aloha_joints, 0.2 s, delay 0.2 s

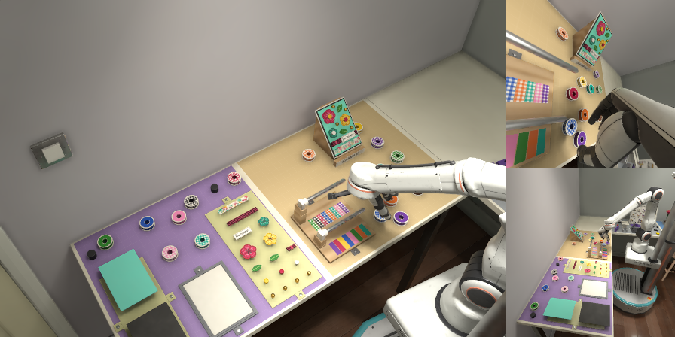R joints -30 -3 130 -68 82 56, 419 35 884, -32 -34 -88, 80 -60 -6, 33, tips 21 29 177, 21 104 178, 9 62 105, -14 58 94, -31 55 85. Torso joints 404. Base. Camera -227 791 2147, 58 -27 -77, -43 -90 0
[-0.521, -0.052, 2.270, -1.192, 1.430, 0.972, 0.24, 0.021, 0.029, 0.177, 0.021, 0.104, 0.178, 0.009, 0.062, 0.105, -0.014, 0.058, 0.094, -0.031, 0.055, 0.085, 0.404, 0.000, 0.000, 0.000]

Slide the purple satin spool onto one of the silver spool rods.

[-0.456, 0.094, 2.252, -1.271, 1.584, 1.046, 0.24, 0.021, 0.029, 0.177, 0.021, 0.104, 0.178, 0.009, 0.062, 0.105, -0.014, 0.058, 0.093, -0.030, 0.056, 0.084, 0.404, 0.000, 0.000, 0.000]
